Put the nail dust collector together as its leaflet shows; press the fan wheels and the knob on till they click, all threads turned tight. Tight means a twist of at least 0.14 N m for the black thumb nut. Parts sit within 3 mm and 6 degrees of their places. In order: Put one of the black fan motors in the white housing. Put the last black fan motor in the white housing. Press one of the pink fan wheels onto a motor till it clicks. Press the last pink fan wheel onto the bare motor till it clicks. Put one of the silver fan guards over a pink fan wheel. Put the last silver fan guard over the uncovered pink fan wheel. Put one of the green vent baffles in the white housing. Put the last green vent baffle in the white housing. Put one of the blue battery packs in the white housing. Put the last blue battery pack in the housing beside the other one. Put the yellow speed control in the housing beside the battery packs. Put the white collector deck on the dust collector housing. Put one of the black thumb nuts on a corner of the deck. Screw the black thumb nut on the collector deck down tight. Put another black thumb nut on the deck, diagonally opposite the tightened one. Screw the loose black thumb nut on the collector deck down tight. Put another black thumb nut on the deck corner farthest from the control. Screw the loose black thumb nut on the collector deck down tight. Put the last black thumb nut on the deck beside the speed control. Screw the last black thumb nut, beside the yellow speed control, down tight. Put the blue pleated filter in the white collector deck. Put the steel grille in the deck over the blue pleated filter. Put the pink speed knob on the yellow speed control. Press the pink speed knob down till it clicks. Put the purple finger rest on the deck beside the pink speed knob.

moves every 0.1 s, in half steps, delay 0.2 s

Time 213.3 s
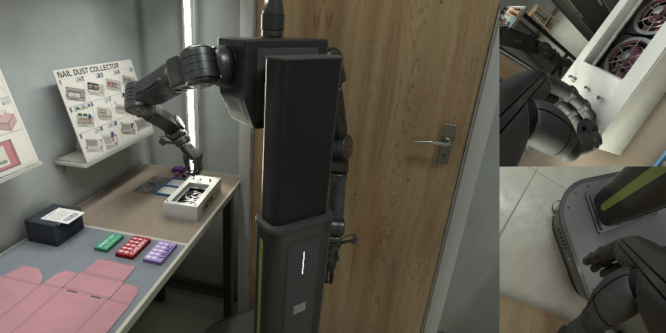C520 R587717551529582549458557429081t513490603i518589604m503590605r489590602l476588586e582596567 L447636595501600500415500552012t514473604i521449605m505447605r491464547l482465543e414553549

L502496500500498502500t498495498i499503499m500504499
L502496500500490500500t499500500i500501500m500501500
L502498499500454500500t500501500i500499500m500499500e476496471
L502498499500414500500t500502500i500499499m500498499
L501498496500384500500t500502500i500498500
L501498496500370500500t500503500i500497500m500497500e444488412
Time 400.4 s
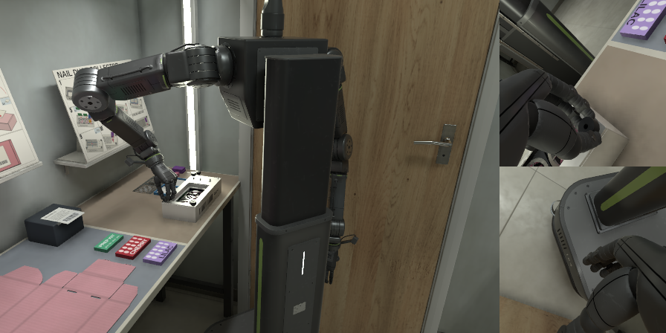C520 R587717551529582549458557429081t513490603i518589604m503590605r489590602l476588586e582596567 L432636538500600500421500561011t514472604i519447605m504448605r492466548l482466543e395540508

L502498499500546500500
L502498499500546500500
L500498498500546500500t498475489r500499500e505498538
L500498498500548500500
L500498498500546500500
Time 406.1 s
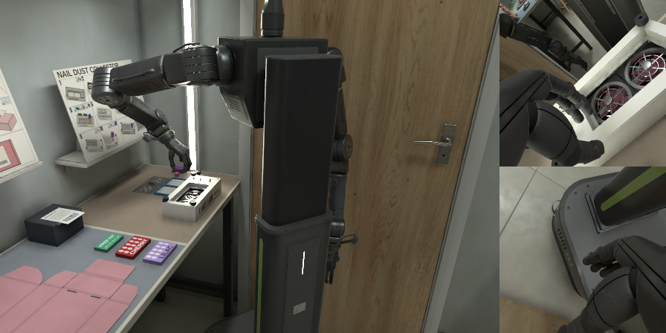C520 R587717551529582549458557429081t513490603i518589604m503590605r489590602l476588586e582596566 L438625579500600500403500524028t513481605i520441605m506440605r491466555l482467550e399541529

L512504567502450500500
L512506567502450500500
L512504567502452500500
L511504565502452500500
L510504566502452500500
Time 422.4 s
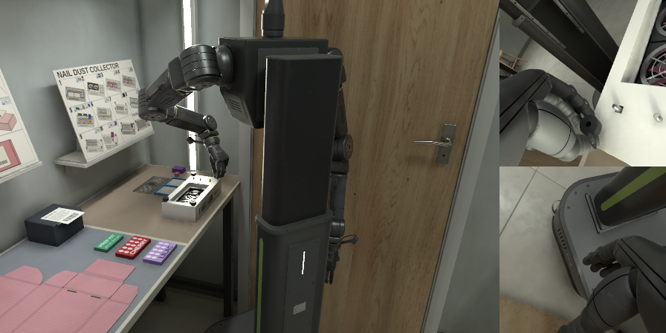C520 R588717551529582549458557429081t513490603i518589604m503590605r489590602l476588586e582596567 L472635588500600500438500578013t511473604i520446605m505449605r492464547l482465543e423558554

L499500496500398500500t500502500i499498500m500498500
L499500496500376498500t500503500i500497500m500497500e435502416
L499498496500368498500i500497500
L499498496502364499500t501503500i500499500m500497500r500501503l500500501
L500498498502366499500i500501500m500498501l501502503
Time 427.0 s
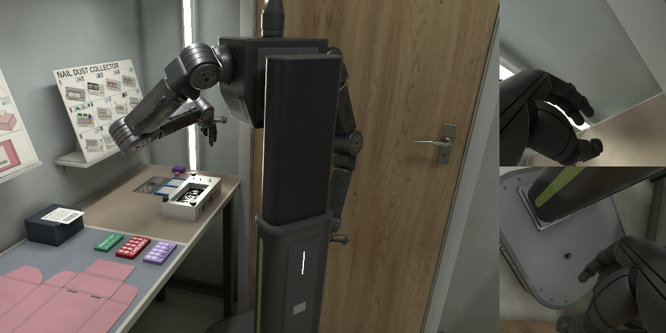C520 R565708545510589544430538439026t513512605i513564605m505536563r491534555l482533550e591593570 L465600605505598519491519402023t512479604i520443605m505443606r492466555l482467550e412572517

R416462475499520537500t500509499i500495499m500500499 L483360518523536498500e448416510
R418462475497518536500t499495501i499511502m500500501r500500501l500500501 L483360516519530499500
R421464476498518534500 L483358516513522497500
R427468480498516532500 L485360517509514498500
R433470481499516531500 L488366516
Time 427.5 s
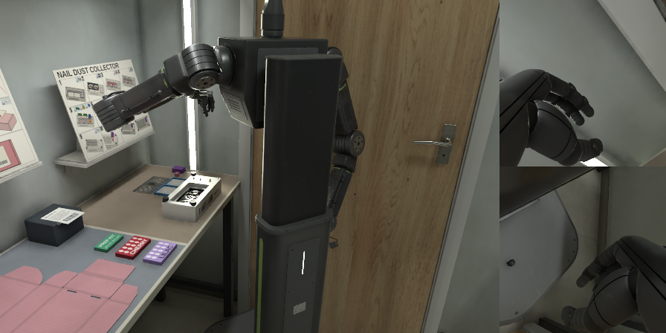C520 R547700541493590542415517450019t513517604i513561605m505536562r491534555l482533550e591593568 L461571610511595531469533411023t512479604i520443605m505443606r492466555l482467550e402555521

R440474483499514527500 L490384514
R451478483499512522500 L491406510
R468486488500508515500 L495442505
L498470501
hold
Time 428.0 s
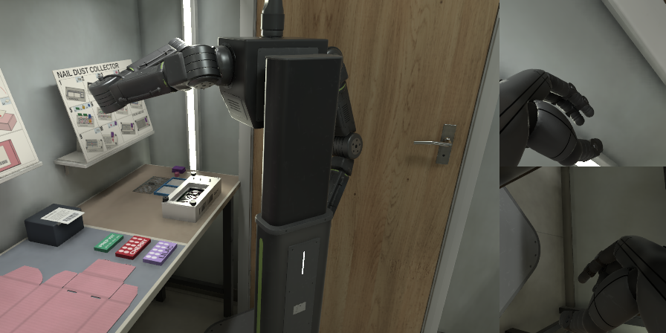C520 R534695537481589542409501458022t512515605i513564605m505536562r491534555l482533550e588594565 L459548613512594532467535412023t512479604i520443605m505443606r492466555l482467550e399544527

L502496499
hold
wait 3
R500504500 L500504498
R500512500e497512503 L500512498e500508500
R500522498e497522503 L500522498e500520502
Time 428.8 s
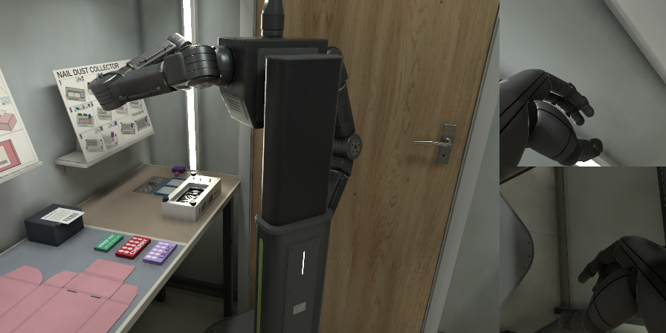C520 R534695537481588543409500459022t512515605i513564605m505536562r491534555l482533550e588595565 L459547613513594532467535412023t512479604i520443605m505443606r492466555l482467550e399544528

R500532498e499534504 L502532499e500532502
R500542498e501542502 L502540499e501542502
R500552500e500550500 L502550499e500550502
R500560500e495556497 L502560499e500558500
R500566500e489558495 L500566498e500560498
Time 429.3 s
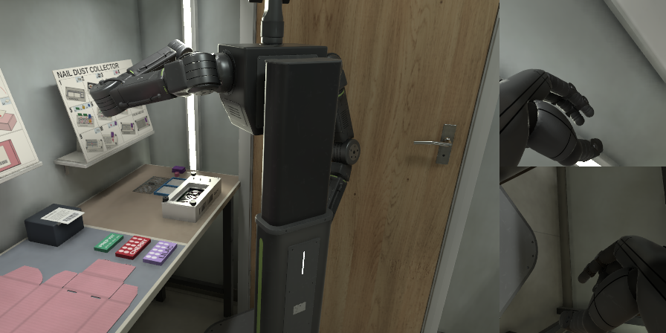C520 R534702537481588543409500459022t512515605i513564605m505536562r491534555l482533550e587602565 L459554613513594532467535412023t512479604i520443605m505443606r492466555l482467550e399551528

R500562498e493556496 L500562498e500558498
R502558499e498556500 L501556496e500556500
R502556499e500556500 L503556497e500556500
R502556500e500556500 L502556499e501556502
R500554500e500554500 L502554499e501554502
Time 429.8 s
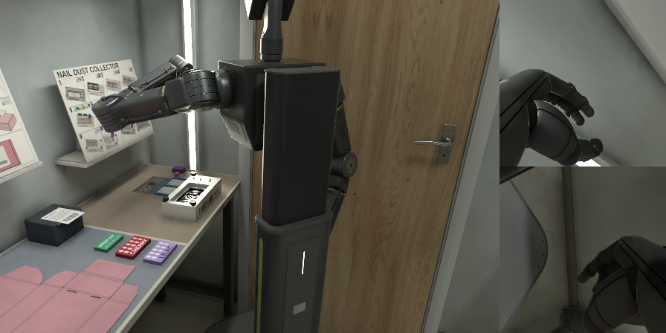C520 R534715537481588543409500459022t512515605i513564605m505536562r491534555l482533550e586614564 L459567613513594532467535412023t512479604i520443605m505443606r492466555l482467550e399563527

R500554500e500554500 L500552498e501554502
R500552498e502554500 L500550498e500554502
R500556498e500556500 L500554498e500554502
R502558499e500556500 L502556499e500556502
R502556500e500556502 L502556499e501556502
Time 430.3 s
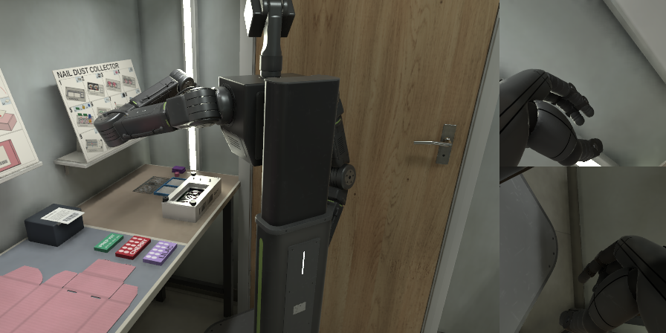C520 R534726537481588543409500459022t512515605i513564605m505536562r491534555l482533550e586625564 L459579613513594532467535412023t512479604i520443605m505443606r492466555l482467550e399574527

R500556500e500556500 L502556499e501556502
R500554500e501554502 L500552498e501556502
R500556498e500556500 L500554498e500556502
R500556498e500556500 L500554498e500556502
R500556500e500556500 L502556499e500556502
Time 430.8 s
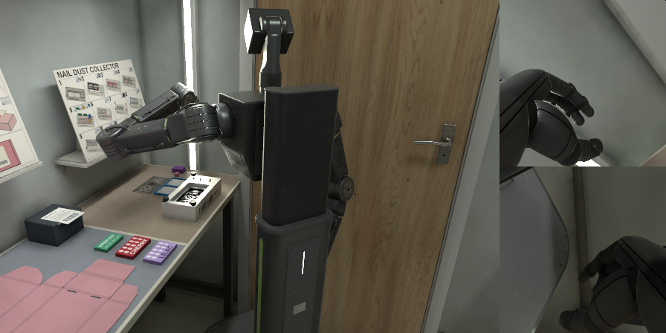C520 R534738537481588543409500459022t512515605i513564605m505536562r491534555l482533550e586637564 L459590613512594532467535412023t512479604i520443605m505443606r492466555l482467550e399586527

R500556500e500556500 L502556499e500556502
R502554500e502556500 L502554499e500556502
R502554500e501554502 L500552498e500554502
R500554498e500554500 L500554498e500554502
R500554498e500554500 L500554498e500554500
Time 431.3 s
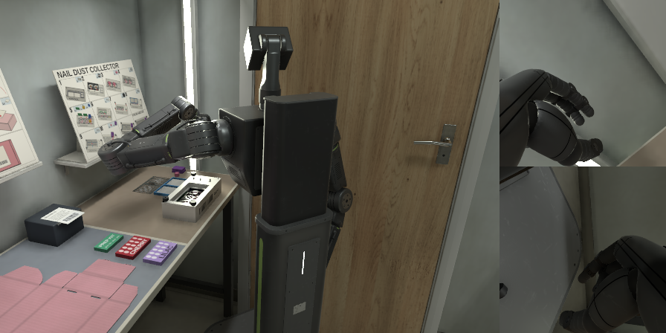C520 R534750537481588543409500459022t512515605i513564605m505536562r491534555l482533550e586649564 L459602613513594532467535412023t512479604i520443605m505443606r492466555l482467550e399598527

R500554498e500554500 L500554498e501554502
R500554500e500554500 L500554498e501556502
R500554500e500554500 L502552499e501554502
R500552500e501554502 L502550499e501552502
R500546500e507552504 L502546499e499550504
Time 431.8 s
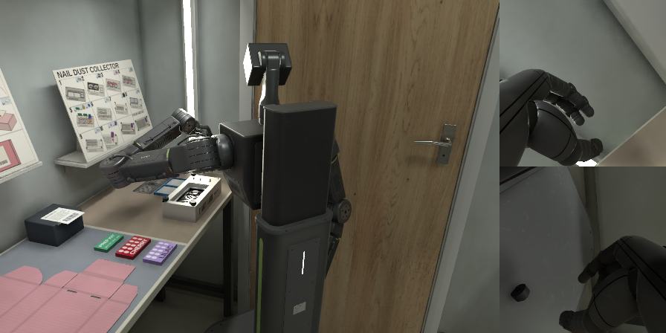C520 R534761537481588543409500459022t512515605i513564605m505536562r491534555l482533550e586660564 L459614613512594532467535412023t512479604i520443605m505443606r492466555l482467550e399609527

R502538500e513546507 L500538498e500544506
R502528500e509534506 L500526498e501532504
R500518498e503520503 L500516498
R500508500
hold
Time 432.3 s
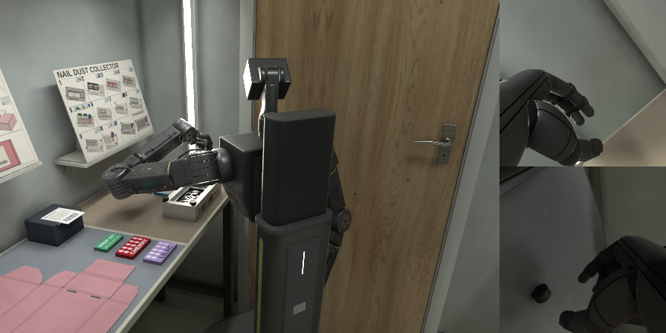C520 R534768537481588543409500459022t512515605i513564605m505536562r491534555l482533550e587669565 L459621613512594532467535412023t512479604i520443605m505443606r492466555l482467550e399617528

hold
R500504500t500501500
R500518498t500504500i500497500
R502534499t501510499i501491499m500500498r500500499l501500499
R502544499t500503500i500497500m500501500r500499500l501500500
R504546499t500498500i499501500m500500501
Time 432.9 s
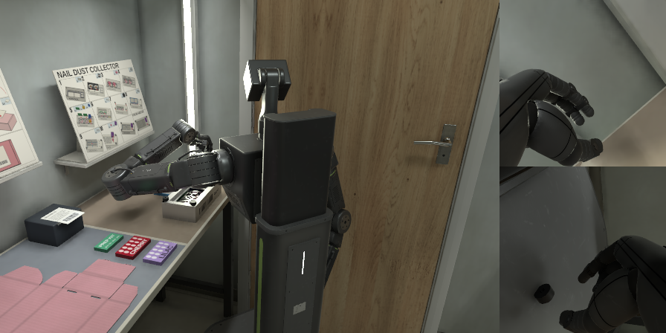C520 R534770537481588543409500459019t513517605i513562605m505536562r491534555l482533550e585670564 L459621613513594532467535412023t512479604i520443605m505443606r492466555l482467550e399618527

R502538499500498500500m500500501r500500501
R502528499
Ri500501500
hold
hold
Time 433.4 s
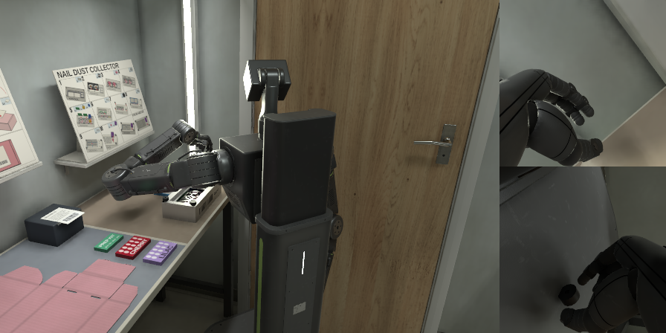C520 R534778537480588543409500458019t513517604i512561605m505537562r492534556l482533550e577672559 L459621613513594532467535412023t512479604i520443605m505443606r492466555l482467550e399618527

hold
hold
R500502500
hold
L502498500
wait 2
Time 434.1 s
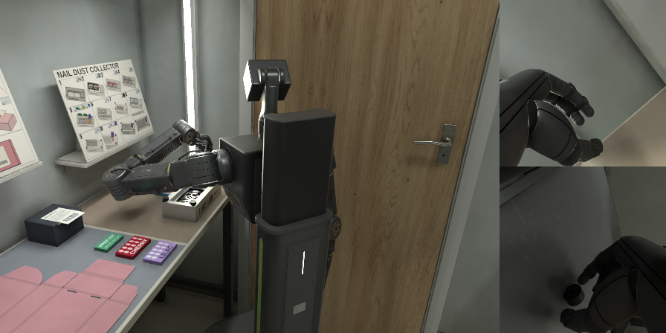C520 R534779537480588543409500458019t513517604i513562605m505537562r492534556l482533550e577672559 L459621613513594532467535412023t512479604i520443605m505443606r492466555l482467550e399618527

hold
Rt500503500i500497500
Rt500505500i500495500
Rt500505500
Rt500505500i500495500
Rt500504500i500495500
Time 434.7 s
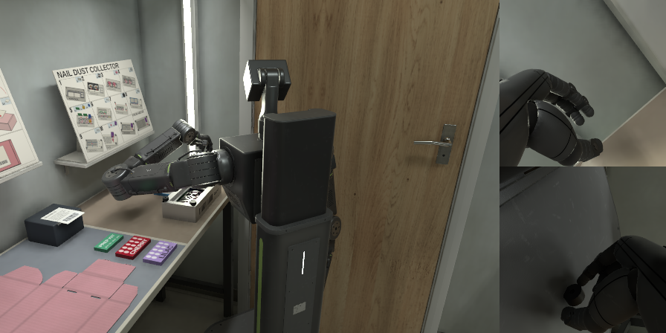C520 R534779537480588543409500458013t513521604i513558605m505536562r492534556l482533550e577672559 L459621613513594532467535412023t512479604i520443605m505443606r492466555l482467550e399618528

Rt500504500i500495500
Rt500504500i500495500
Rt500501500i500498500
Rt500505498i501493498m500500499r500500499l500500499
Rt501511497i502489496m500500497r500500497l500500498
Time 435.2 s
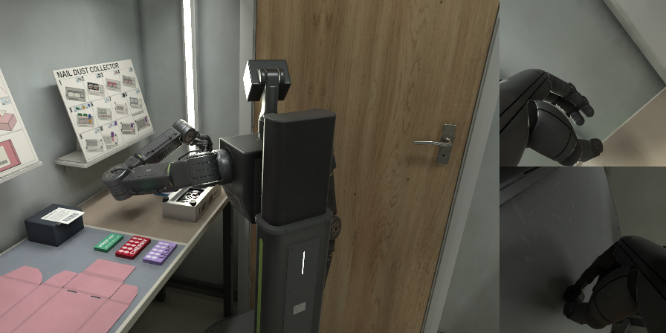C520 R534779537480588543409500458008t513524605i513554606m505536562r492534556l482533550e577672559 L459621613513594532467535412023t512479604i520443605m505443606r492466555l482467550e399618528

Rt501514496i502487495
Rm500500497l501500498
Rt501514496i502488496m500500497r500500498l501500498
Rr500500498
Rm500500497r500500498l500500498
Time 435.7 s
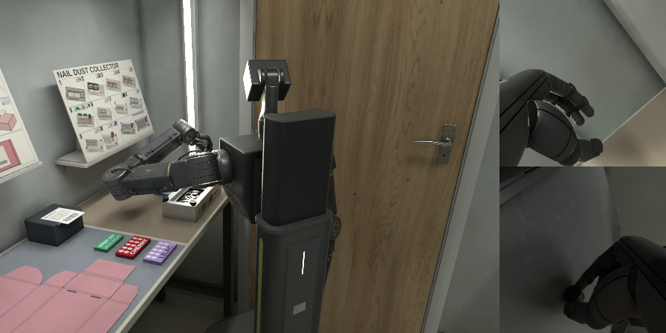C520 R534779537480588543409500458007t513525604i513552605m505537558r492534553l483533547e577672559 L459621613513594532467535412023t512479604i520443605m505443606r492466555l482467550e399618528

hold
Rt502514496m500500497r500500498l500500498
R500498500 L500498498
R500492500e500492500 L500492498e500492500
R500482500m500501498r500501498l500501499e500482500 L502482499e500482500
R500472500e498472500 L502472499e500470502
